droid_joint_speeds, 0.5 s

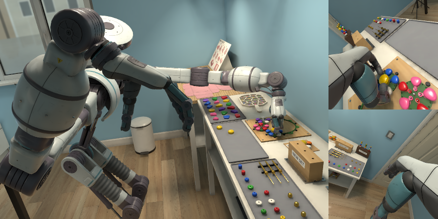R joints 16 82 65 97 87 -105 0, 476 -703 1299, 0 0 -100, 100 0 0, 119, tips 21 -14 152, 30 130 154, 6 130 155. L joints 105 17 -73 50 104 -75 -66, 905 16 880, -1 2 -100, 4 100 1, 15, tips 24 -33 134, 26 -81 135, 9 -56 79. Torso joints 409. Camera 611 -1231 1546, -19 91 -37, 98 15 -13

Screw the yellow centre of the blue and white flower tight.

[0.00, 0.00, 0.00, 0.00, 0.00, 0.00, 0.00, 0.00, 0.000, 0.000, 0.000, 0.000, 0.000, 0.000, 0.000, 0.000, 0.000, 0.04, 0.32, -0.27, 0.72, -0.74, 0.67, 1.91, 0.83, 0.000, 0.006, 0.000, -0.002, -0.008, 0.000, 0.000, 0.002, 0.026, 0.002]
